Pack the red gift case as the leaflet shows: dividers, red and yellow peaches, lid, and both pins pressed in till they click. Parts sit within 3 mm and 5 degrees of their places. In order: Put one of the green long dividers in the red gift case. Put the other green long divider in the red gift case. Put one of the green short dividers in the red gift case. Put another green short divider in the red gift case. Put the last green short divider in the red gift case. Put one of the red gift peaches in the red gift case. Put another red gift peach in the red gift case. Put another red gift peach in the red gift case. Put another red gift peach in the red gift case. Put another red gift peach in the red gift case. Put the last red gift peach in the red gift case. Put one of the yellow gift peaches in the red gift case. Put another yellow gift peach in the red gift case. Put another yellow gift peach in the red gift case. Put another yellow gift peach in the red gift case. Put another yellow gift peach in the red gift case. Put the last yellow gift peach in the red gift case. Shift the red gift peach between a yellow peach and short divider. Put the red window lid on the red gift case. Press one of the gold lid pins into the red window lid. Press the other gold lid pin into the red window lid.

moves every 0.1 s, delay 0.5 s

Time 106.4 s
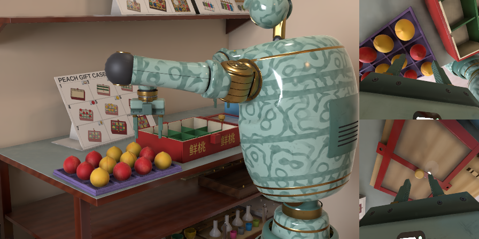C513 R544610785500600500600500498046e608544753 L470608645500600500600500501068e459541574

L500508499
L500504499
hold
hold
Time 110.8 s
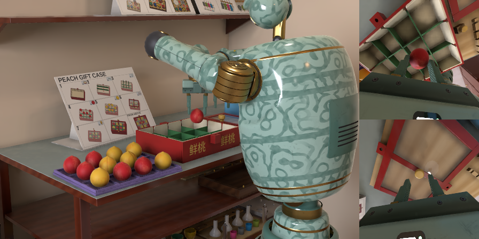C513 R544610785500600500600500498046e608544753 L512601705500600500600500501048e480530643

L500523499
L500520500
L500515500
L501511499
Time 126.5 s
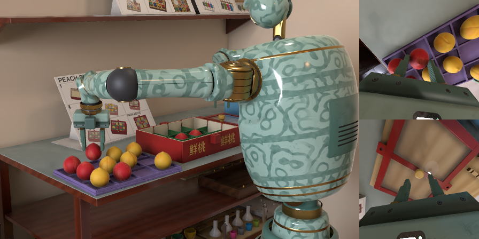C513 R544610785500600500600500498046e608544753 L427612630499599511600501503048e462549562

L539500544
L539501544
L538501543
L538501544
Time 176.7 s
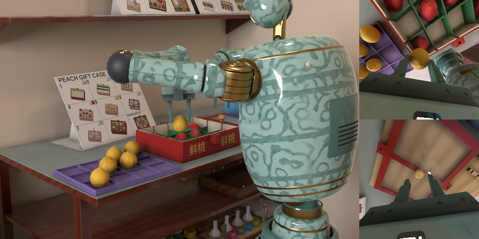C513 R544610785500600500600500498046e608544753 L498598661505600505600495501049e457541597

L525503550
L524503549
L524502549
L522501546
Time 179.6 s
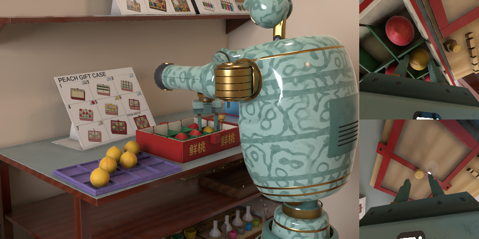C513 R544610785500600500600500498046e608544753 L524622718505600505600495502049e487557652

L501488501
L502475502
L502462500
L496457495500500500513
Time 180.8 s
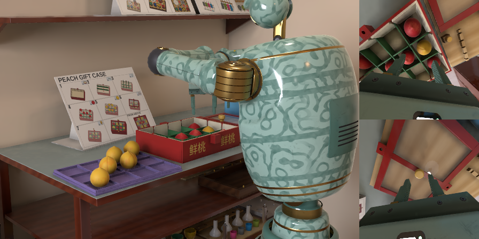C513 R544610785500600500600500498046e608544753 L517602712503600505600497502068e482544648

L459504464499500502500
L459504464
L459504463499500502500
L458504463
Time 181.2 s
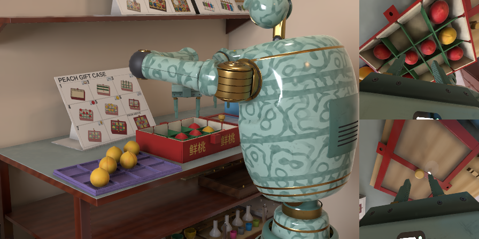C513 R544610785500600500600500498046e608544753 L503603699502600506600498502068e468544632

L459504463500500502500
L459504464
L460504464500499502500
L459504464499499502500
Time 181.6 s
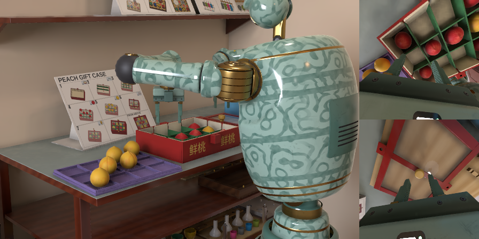C513 R544610785500600500600500498046e608544753 L486604684499600505600500502068e460546614

L459504464499500502500
L460503465500500502500
L461502466500500502500
L467502471500500502500
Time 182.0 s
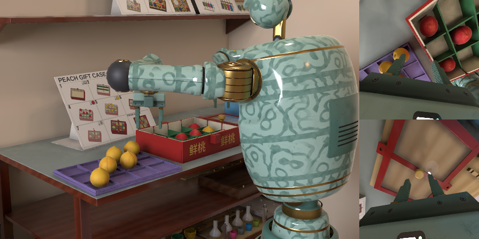C513 R544610785500600500600500498046e608544753 L467606667497600506600503502068e456548595

L476502479
L487501488
L495500495
hold
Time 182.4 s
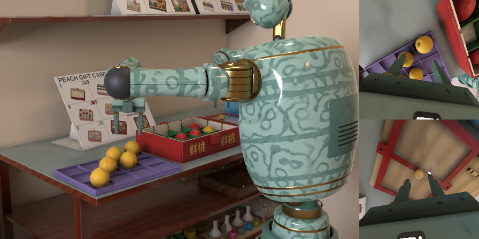C513 R544610785500600500600500498046e608544753 L450608652495600505600505503068e457551579

hold
L501509500
L500518499
L500524498
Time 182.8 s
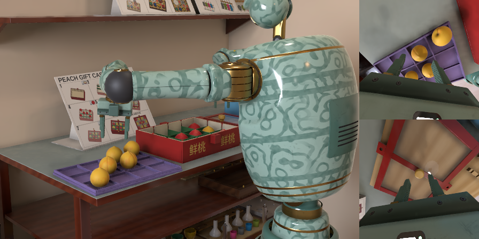C513 R544610785500600500600500498046e608544753 L442609645494600505600506502068e459552571

L500524499500500501500
L501520499
L501514500
L500508500
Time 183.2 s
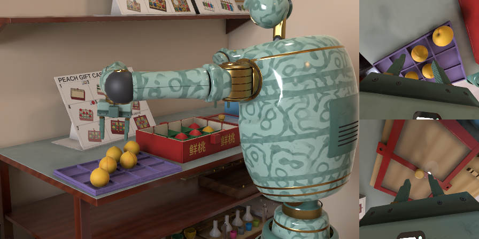C513 R544610785500600500600500498046e608544753 L441610644494600505600506503068e459552571

L500504500
hold
hold
L500499499500500500478
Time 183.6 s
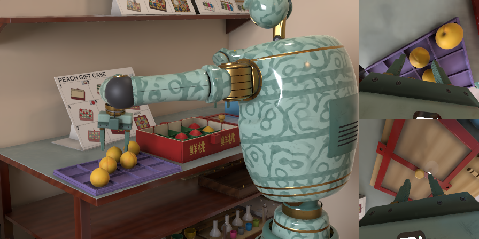C513 R544610785500600500600500498046e608544753 L441620644493600505600507503068e459556571

hold
hold
hold
hold
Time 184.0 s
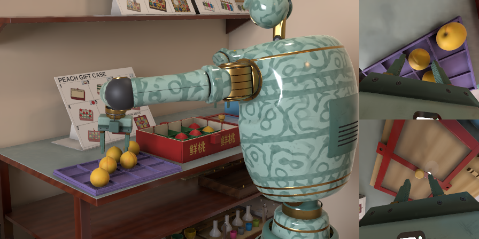C513 R544610785500600500600500498046e608544753 L441622644493600505600507502068e459557571

hold
L501492500
L500482500
L500467500
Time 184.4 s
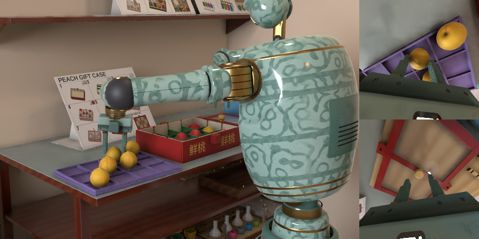C513 R544610785500600500600500498046e608544753 L441622644493600505600507502049e459557571

L502455501
L507450507
L514454516
L524469529
L531486539
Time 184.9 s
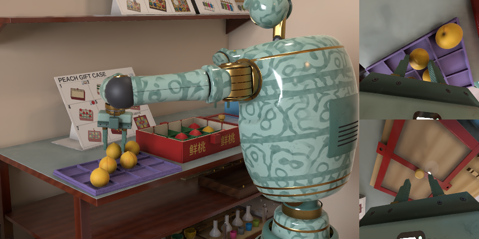C513 R544610785500600500600500498046e608544753 L441617644493600505600507502049e459556571

L535498544
L536501545
L536502544
L536502545500500500500
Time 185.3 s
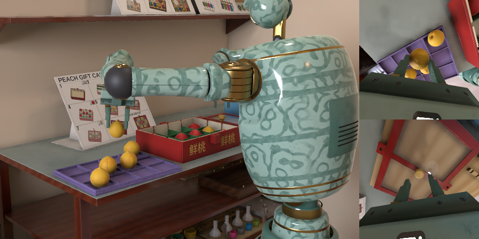C513 R544610785500600500600500498046e608544753 L444600647493600505600507503049e458549573

L536502545
L536502545
L536502545
L536502545
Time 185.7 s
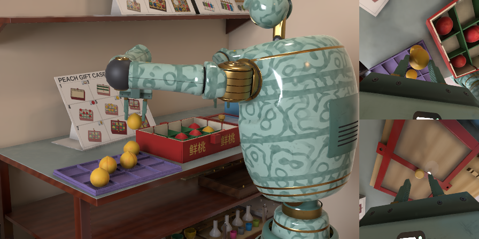C513 R544610785500600500600500498046e608544753 L459598667493600505600507503049e456546590

L537502545
L536502544
L535502544
L533502542
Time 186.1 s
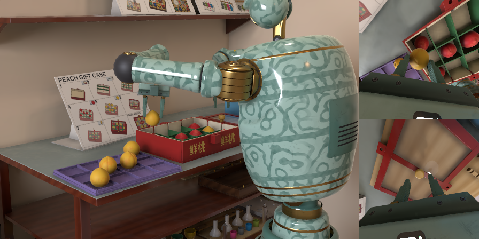C513 R544610785500600500600500498046e608544753 L473599686493600504600507503049e459544611

L526502533
L517501521
L507500509
L502499503
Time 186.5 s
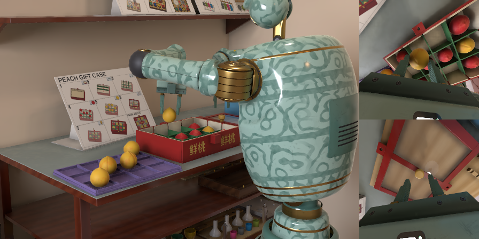C513 R544610785500600500600500498046e608544753 L486600703493600504600507503049e468544632

hold
hold
hold
hold
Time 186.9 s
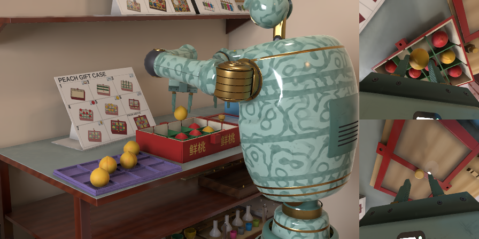C513 R544610785500600500600500498046e608544753 L497601718493600504600507503049e479545646

hold
L500499499
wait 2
L500499499
hold
L500503499
L501509498
L501516498
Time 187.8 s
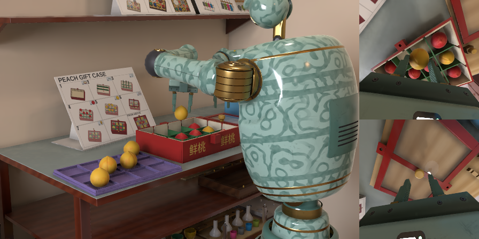C513 R544610785500600500600500498046e608544753 L497601718493600505600507503049e480545646

L500520498
L501522498500500499500
L501524499
L500524500
L500523500
L501518499
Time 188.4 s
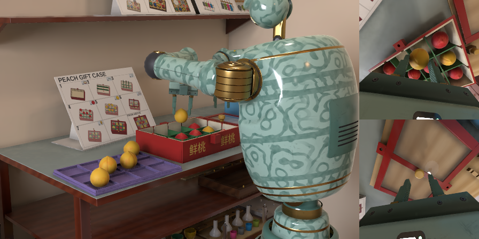C513 R544610785500600500600500498046e608544753 L497604717493600505600507503049e479547646

L500513499
L500508500
L500505500
hold
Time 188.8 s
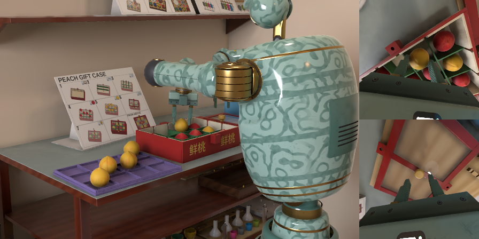C513 R544610785500600500600500498046e608544753 L497615717494600504600506503049e479553646

hold
hold
hold
L500501499500500500506
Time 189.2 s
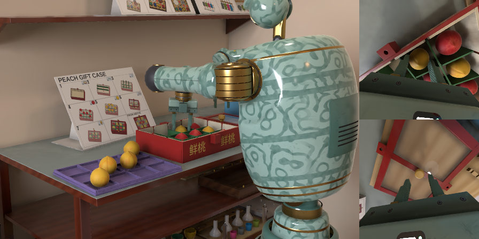C513 R544610785500600500600500498046e608544753 L497621717494600504600506503049e480557646

hold
hold
hold
L500494500
L500487502
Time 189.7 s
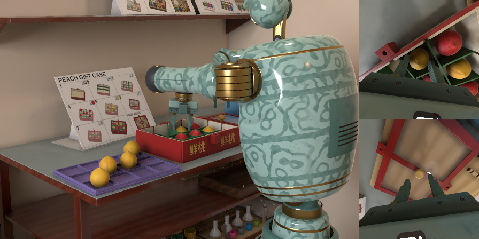C513 R544610785500600500600500498046e608544753 L497622717493600505600506503049e480558646

L500475502
L500463501
L497457493499500500513
L491461479498500499500
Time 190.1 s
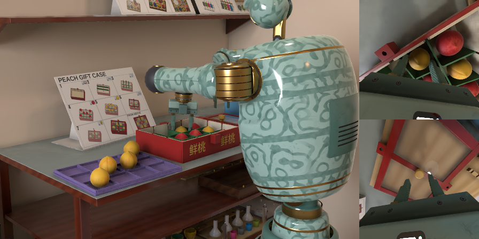C513 R544610785500600500600500498046e608544753 L497623717494600505600506503055e479558646

L483473465498500498500
L477489454498500498500
L475501448498500498500
L474505446497500498500
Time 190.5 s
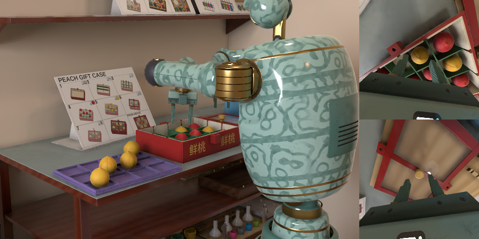C513 R544610785500600500600500498046e608544753 L497613718493600505600506503055e479552646

L474505446497500497500
L474505446497500497500
L474506445497500498500
L474506445497500498500
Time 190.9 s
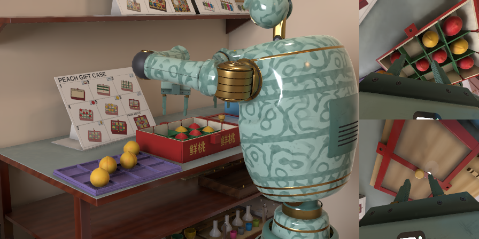C513 R544610785500600500600500498046e608544753 L489602703495600503600505502068e470545635

L474506446497500498500
L473506445497500498500
L474505446497500498500
L474505447497500498500
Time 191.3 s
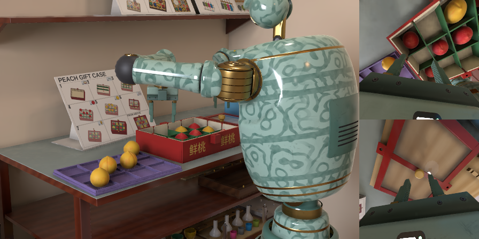C513 R544610785500600500600500498046e608544753 L479604681499600500600501502068e460546614

L474505447497500498500
L474505447497500498500
L478505454498500498500
L484504466
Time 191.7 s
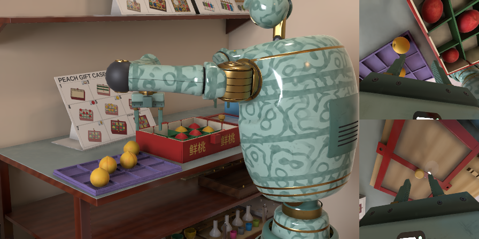C513 R544610785500600500600500498046e608544753 L469606661501600498600499502068e456548591

L491502480
L496500491499500500500
hold
L500500500499500500500
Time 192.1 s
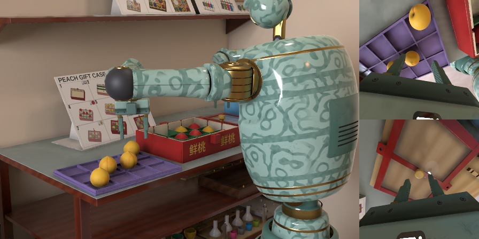C513 R544610785500600500600500498046e608544753 L458608637504600495600496502068e459550570

hold
hold
hold
L501508500
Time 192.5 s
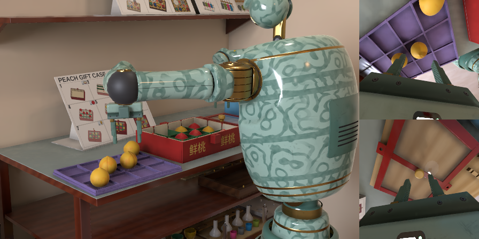C513 R544610785500600500600500498046e608544753 L454608630505600494600495502068e462551562

L501517500
L501524500
L501524500
L501520500
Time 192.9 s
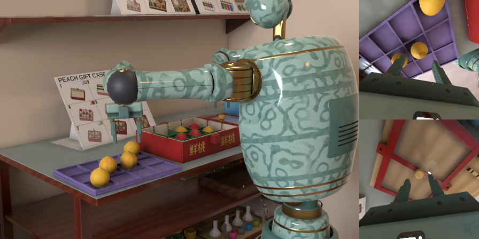C513 R544610785500600500600500498046e608544753 L454609630505600493600495502068e462551562

L501515500
L500509500
hold
hold
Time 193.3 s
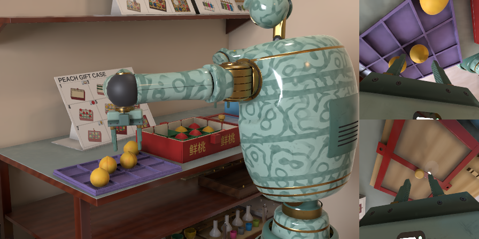C513 R544610785500600500600500498046e608544753 L454615630505600493600495502068e461553563

L501500500
L501500500500500500478
hold
hold
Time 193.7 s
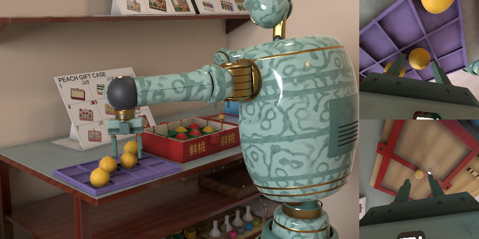C513 R544610785500600500600500498046e608544753 L454622630505600493600495502068e461555563

hold
hold
hold
hold
hold
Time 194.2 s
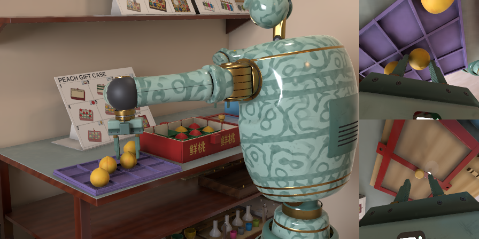C513 R544610785500600500600500498046e608544753 L455622630505600493600495502051e461555563

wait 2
L501492499
L501482499
L501467499
L502455501
L508451506
L516454513499500500500
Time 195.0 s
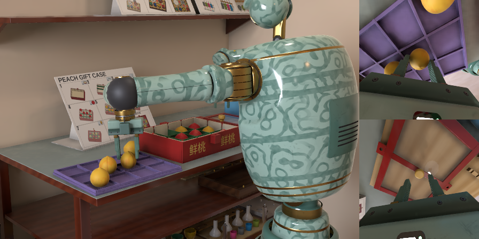C513 R544610785500600500600500498046e608544753 L455622630505600493600495502049e461555563

L529470523
L539487532
L544498537e491490541
L545501538e493490545
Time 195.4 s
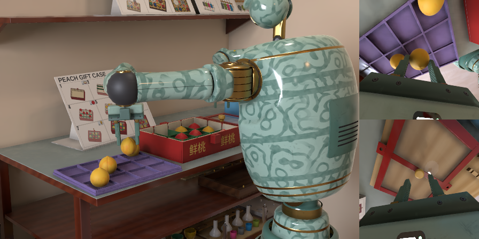C513 R544610785500600500600500498046e608544753 L455607630505600494600495502049e462552562

L545502537
L544502537
L544502537
L545503538
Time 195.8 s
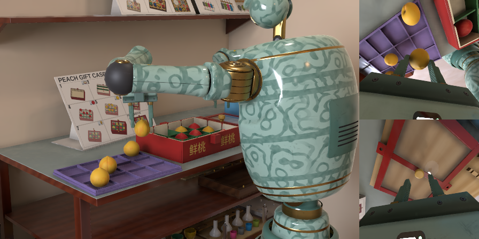C513 R544610785500600500600500498046e608544753 L468597641505600492600495502049e459546571

L545503538
L545503538
L544502537
L544502537
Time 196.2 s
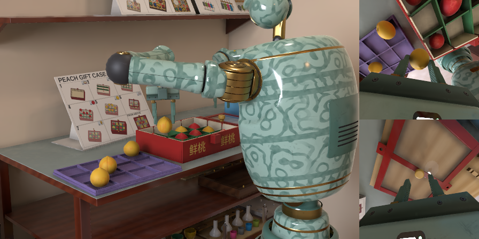C513 R544610785500600500600500498046e608544753 L486598657505600492600496502049e457542591

L544502538
L541502535e527504544
L533502527
L523501518
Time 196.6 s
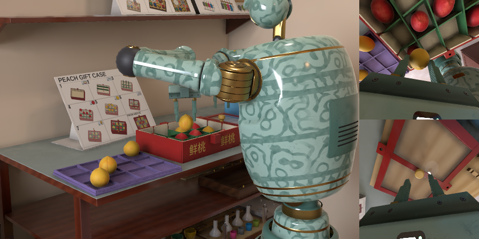C513 R544610785500600500600500498046e608544753 L504600673505600492600496502049e461540614

L511500509
hold
hold
hold
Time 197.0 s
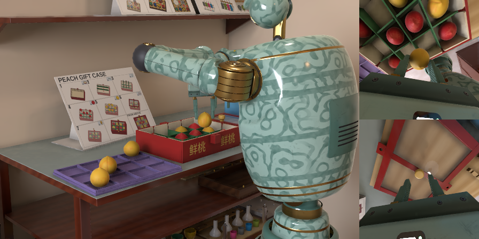C513 R544610785500600500600500498046e608544753 L521601688505600492600495502049e471539635

hold
L500506500
L500513500
L500519499
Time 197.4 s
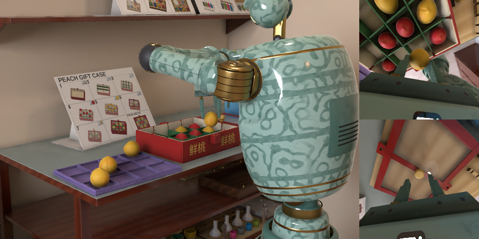C513 R544610785500600500600500498046e608544753 L525601691505600493600495502049e475540641

L500521499
L501524499
L501524500
L500524500
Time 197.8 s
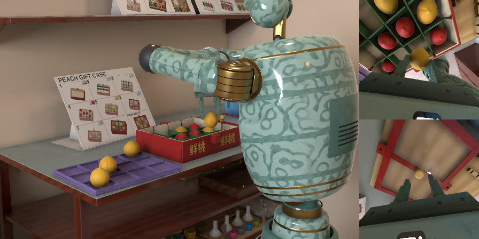C513 R544610785500600500600500498046e608544753 L525602692505600493600495502049e475541641

L500521500501500499500
L500516499
L500510499
L501506499
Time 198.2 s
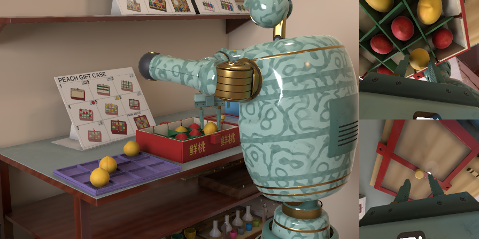C513 R544610785500600500600500498046e608544753 L525611691505600493600495502049e475547641

L501503500
L500501500
hold
hold
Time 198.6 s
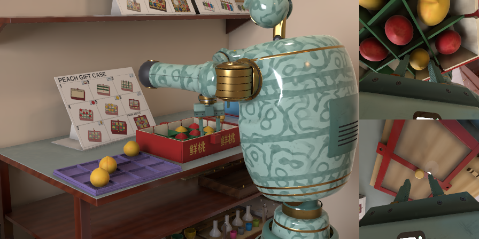C513 R544610785500600500600500498046e608544753 L525621691506600494600494502049e475553641

L500499500
hold
hold
hold
L501500499500500500510
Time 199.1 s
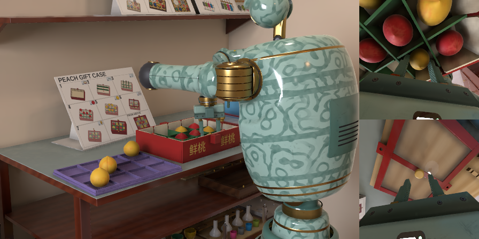C513 R544610785500600500600500498046e608544753 L525622691506600494600494502049e475554641

L501500499500500500506
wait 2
L500496499
L501489499
L501479499
L501466499
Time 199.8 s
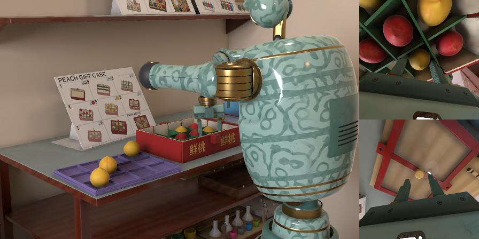C513 R544610785500600500600500498046e608544753 L525622692506600494600494502055e475555641

L497458496500500500513
L488459488500500501500
L477469479501500502500
L466485471
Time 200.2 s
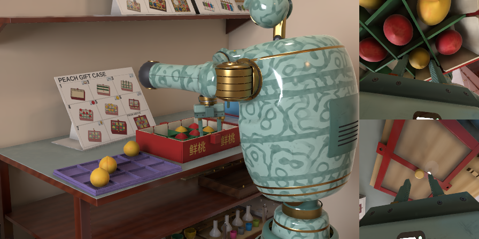C513 R544610785500600500600500498046e608544753 L525620691506600494600494502055e475553641

L461498466501500501500
L458504463501500502500e474508451
L458504463501500502500
L458504463501500502500
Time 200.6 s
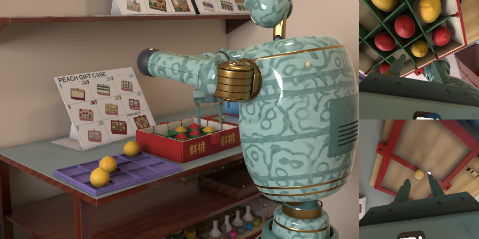C513 R544610785500600500600500498046e608544753 L523605689505600494600495502068e473542638

L458505463501500502500
L458505463501500502500
L458504463501500502500
L458504463501500502500
